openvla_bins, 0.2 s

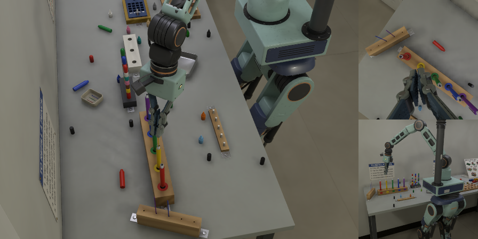R -56 23 1182, -11 77 63, -89 -36 29, 2. Base. Camera 1921, 0 -65 -76

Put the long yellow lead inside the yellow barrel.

128 144 147 128 128 128 0 128 128 128
